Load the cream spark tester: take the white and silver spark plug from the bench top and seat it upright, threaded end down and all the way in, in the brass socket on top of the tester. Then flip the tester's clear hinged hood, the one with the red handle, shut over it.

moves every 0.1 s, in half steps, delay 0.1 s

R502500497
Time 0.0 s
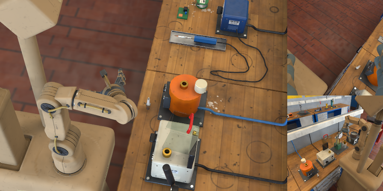C555 R473791470470550581586478545106t500437622i510562623m490562623e438766436

R504504498499502502500t500506500i500494500m500494500
R508508503498506503500t500512500i500489500m500489500
R513514509495510504500i500489500m500489500
R521522515495514504500t500510499i500490499m500490499
R525528521492518504500t500507499i500490499m500490499
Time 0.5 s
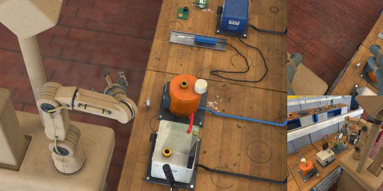C555 R475793472473552581589482541089t500448623i510551624m490551624e438766436

R525530526491520506500t500506500i500489500m500489500
R527530530491522506500t500505500i500488500m500488500
R531532533491524506500t500506500i500487500m500487500
R529534534489526504500t500507500i500489500m500489500
R529536534489526504500t500508500i500495500m500495500
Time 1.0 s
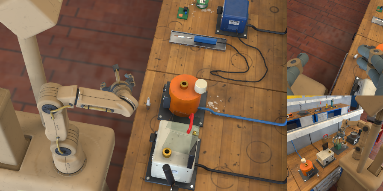C555 R483804482487558580597491522061t500458622i510533623m490533623e437766435

R528538536490526507500t500509500i500496500m500496500
R529540539490526507500t500509500i500498500m500498500
R529542539489526504500t500499500i500497500m500497500
R529544539488526506500t500503499i500494499m500494499
R528546540488528506500t500501500i500499500m500499500
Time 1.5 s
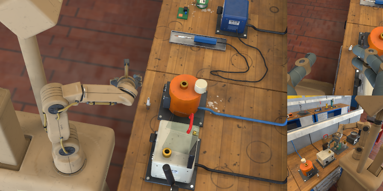C555 R491815494502566575600499499049t500465622i510529623m490529623e441766435

R526548542488530506500t500507500i500498500m500498500
R525552543490530507500t500503500i500503500m500503500
R524556545490532507500i500502500m500502500
R521558543491532506500
R519560541491532506500
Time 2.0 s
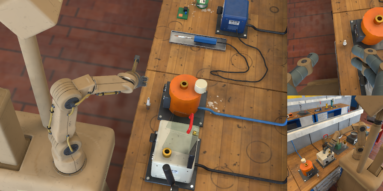C555 R498829506515574565596504472045t500470622i510529623m490529623e448766439

R519564539492532507500
R517566537495530506500
R514568538496530505500
R514572535498530503500
R512576534499530504500
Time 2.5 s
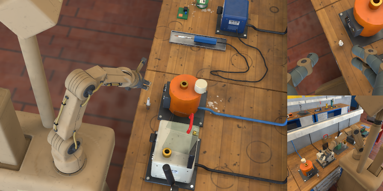C555 R502848517528579554583508445045t500469622i510529623m490529623e457771452

R512580531502532504500
R511584528503532502500
R510588527505530504500
R509590524510528503500
R510590520513528502500
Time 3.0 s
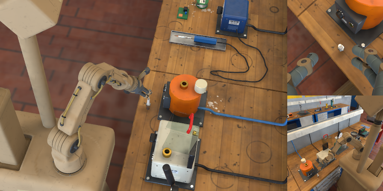C555 R506872526540580545563512423045t500469622i510529623m490529623e464783470

R508578513510522503500
R507558508509516502500
R505536504506510502500
R501514498
hold
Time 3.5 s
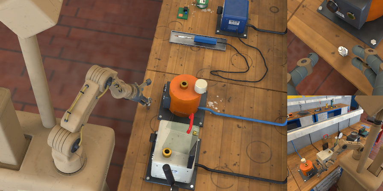C555 R508888529546577544549519415045t500469622i510529623m490529623e467798480

hold
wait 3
R504500495
hold
hold
R501502496501502498500
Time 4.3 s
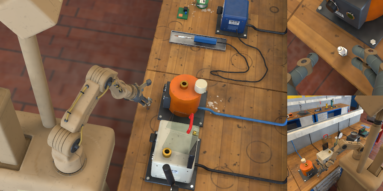C555 R508888529546577544549519415045t500469622i510529623m490529623e468798480

R501508498501508498500
R502516501501514498500
R503524502502518497500
R503532502502522497500
R502534501502526497500
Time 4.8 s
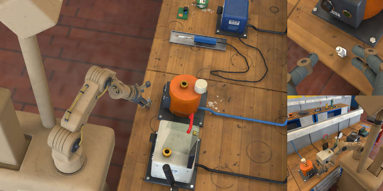C555 R508891529552575540541520411045t500469622i510529623m490529623e466802482

R502532501502526497500
R503532500501522498500
R504534501503520500500
R504532501503514500500
R504530501501506498500
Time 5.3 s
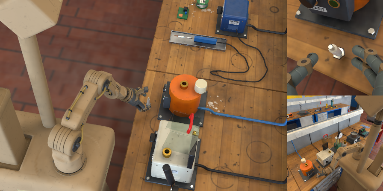C555 R509901530561574529520521404045t500469622i510529623m490529623e463814487

R507526500
R507522498
R504514498
hold
hold
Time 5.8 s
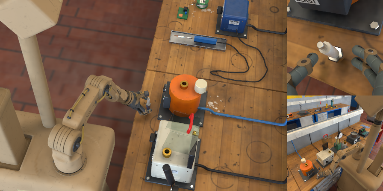C555 R510908531563573527518521404045t500469622i510529623m490529623e463822488

R501498496500502500500
hold
hold
Rt500507500i500495500
Rt500504502i500497501
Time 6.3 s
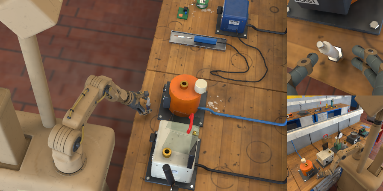C555 R510908531563573527517521404044t500470622i510529623m490529623e463822488

Rt500510499i500492499
Rt500511498i500492498
Rt500512497i500492498
Rt500510498i500492498
Rt500508498i500492497
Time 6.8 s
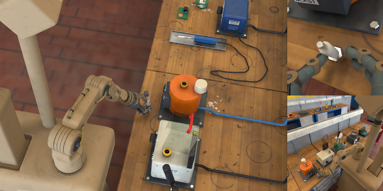C555 R510908531563573527517521404026t500484621i510519621m490529623e463822488

Rt500508498i500492497
Rt500507498i500492497
Rt500507499
hold
hold
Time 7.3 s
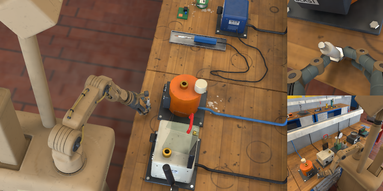C555 R510908531563573527517521404020t500488621i510517621m490529623e463822488

R501476498i500492497
R502450494
R499430477502510501500
R499420457503522500500
R499424437502528501500
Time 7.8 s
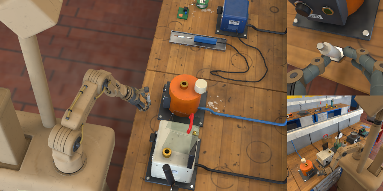C555 R510896528564573524512522403020t500489621i510517621m490529623e463812487

R498434422499530502500
R500440413497530500500
R500444408497530500500
R502448407497528500500
R503452405498528499500
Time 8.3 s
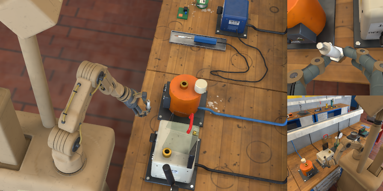C555 R509878506567574507486522403020t500489621i510517621m490529623e460791479

R506456405498530499500
R511460404497530500500
R517466403498528499500
R524472401498528499500
R530478403498528499500
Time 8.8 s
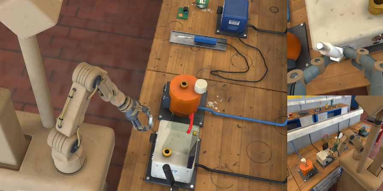C555 R512867480567574490462522410020t500489621i510517621m490529623e460778466

R535482409497526498500
R532488429496520499500
R524494451497514500500
R513498472
hold
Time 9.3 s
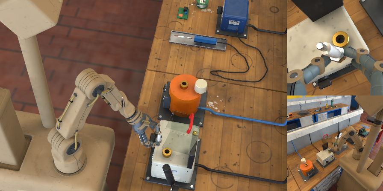C555 R519863461564574477447521418020t500489621i510517621m490529623e464775456

hold
hold
R516506492501504498500
R531510485504506498500
R536514484506504499500
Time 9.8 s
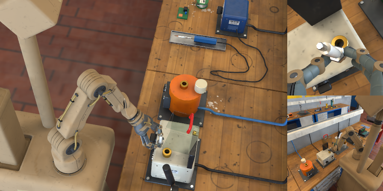C555 R521864460564573476445521419020t500489621i510517621m490529623e465775456

R533514485506504499500
R523516489
R512520494
R505522496
R501524498
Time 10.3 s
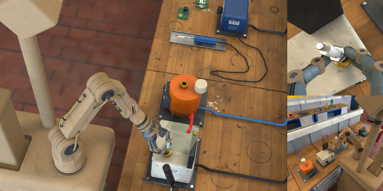C555 R528869457564573477443524421020t500489621i510517621m490529623e471779456

R500524497
R500520497
R500512497
hold
hold
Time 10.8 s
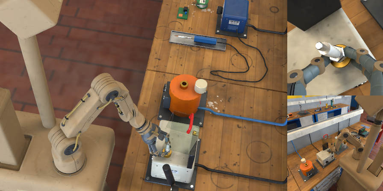C555 R528874457564573477443524421020t500489621i510517620m490529623e475783458

Rt500494500i500505500
R501502498t500495499i500504499
hold
Rt500494499i500505499
Rt500492501i500506501
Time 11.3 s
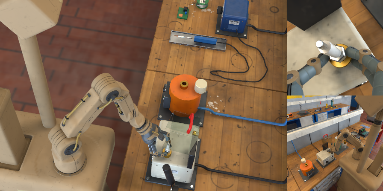C555 R528874457564573477443524421026t500484620i510520619m490529623e475783458

Rt500491501i500507501
hold
Rt500496501i500502501
Rt500497501i500500501
hold
Ri500499501
Ri500500501
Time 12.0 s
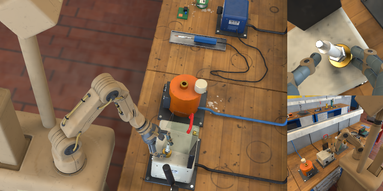C555 R528874457564573477443524421040t500473622i510527621m490529623e475783458

R498498499t500501500i500499502m500497500
R485486504t500502499i500501501m500499500
R468474509502502501500t500506499i500497501m500496500
R453462513503506500500t500500501i500500501m500500501
R447452515507510498500t500503500i500497500m500496500
R452446514510514497500t500497501i500499500m500498500
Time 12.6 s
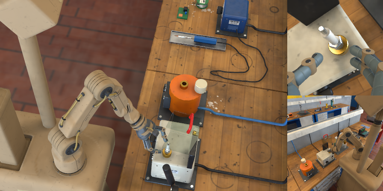C555 R521868460564573476442525423035t500477622i510526623m490527623e468778458

R462442512512518497500t500498500
R472434507515520493500
R483428503516522492500i500501500
R496420499518524493500
R505414496520526493500
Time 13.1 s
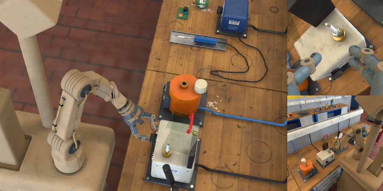C555 R511851463564573475432538437037t500474622i510525623m490525623e453769450

R514412495522526491500
R520412493522524491500
R527416490522524491500
R532422487523524489500
R542430484523524489500
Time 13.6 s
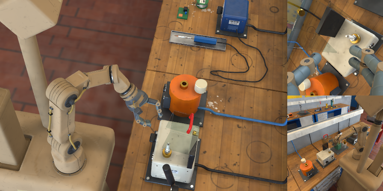C555 R515827462563574475424554464037t500474622i510526623m490525623e445766439

R550438482523524489500
R556450482523524489500
R557460480523522489500
R557472480521522488500
R554482480520522490500
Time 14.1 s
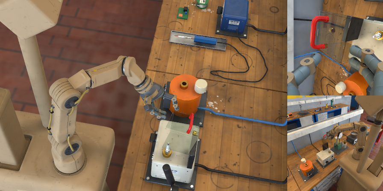C555 R528811458564573478424565494037t500474622i510526623m490525623e448766440

R543492482518518493500
R529498487512512494500
R516500492
hold
R502500497501500498500
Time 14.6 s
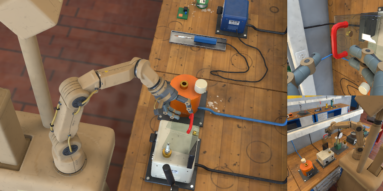C555 R537809455565573479428568513037t500474622i510526623m490525623e453767442

hold
hold
R510510493t500503500i500498500m500497500
R520522490t500505500i500495500m500495500
R524526491t500505500m500495500
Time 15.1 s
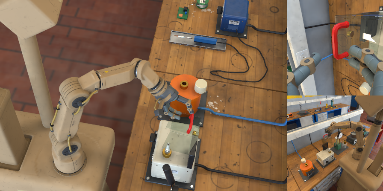C555 R538810455566572479429569514037t500474622i510525623m490525623e454767442

R524524491t500505500i500495500m500495500
R523522489t500505500i500495500m500495500
R517520490i500495500
R495516496499502502500t500504499i500497499m500497499
R468512503t500501500i500499500m500499500
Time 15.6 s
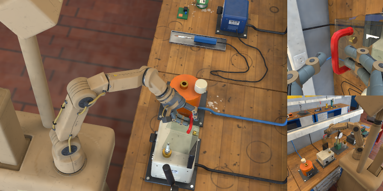C555 R544817453566572479429569514022t500482622i510518623m490518623e459769443

R444514508498502503500i500499500
R433522510
R430530511499502504500
R430538511498502506500
R434544511497502508500
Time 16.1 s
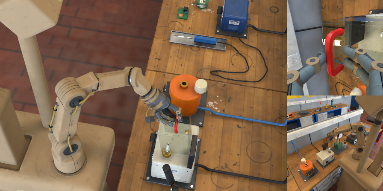C555 R529822456564573476428568514021t500482622i510517623m490517623e450767441

R438550509500502507500t500502500
R444558508500502507500
R451564509498504509500
R460570508497504510500
R468572506497502510500
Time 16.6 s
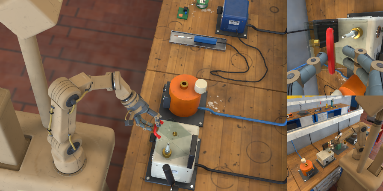C555 R511839459559576473424564514020t500483623i510516623m490517623e448767443

R478568503498502509500t500501499
R486562502497504508500
R493552500498504506500
R496544499499502504500
R500536497499500504500
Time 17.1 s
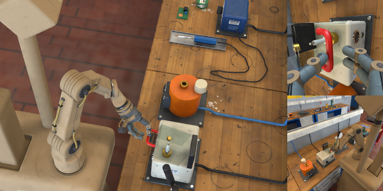C555 R507855461554578469421560514019t500483622i510516623m490517623e454770451

R501528498499500504500
R504522498500502503500
R504522498500502503500
R504520498
R504518498
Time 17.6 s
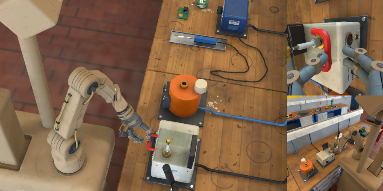C555 R507863461551579467420558515019t500483622i510516623m490517623e459773457

R502512497
hold
Rt500501501
hold
R502500497t500497501i500504500m500504500
R492484504t500490500i500510500m500509500
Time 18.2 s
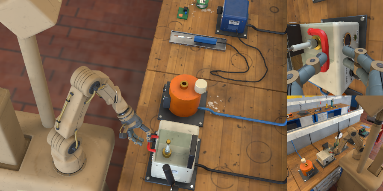C555 R507865461551579468420558515020t500482622i510516623m490517623e460774458

R482466511499500502500t500484500i500513500m500512500
R470450517t500488500m500510500
R462442522t500495500
R467450518
R478464513
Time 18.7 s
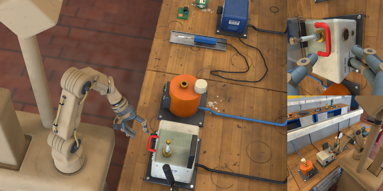C555 R499853466551579467420558514046t500468623i510529623m490529623e451769452

R490480507
hold
hold
hold
hold
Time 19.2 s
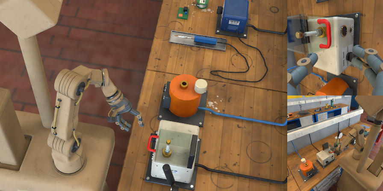C555 R497849467551580467419558514046t500469623i510530623m490529623e449768451

hold
hold
hold
hold
hold
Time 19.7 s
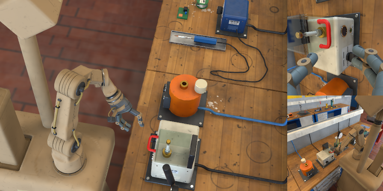C555 R497850467551580467419558514046t500469623i510530623m490529623e449768451

done
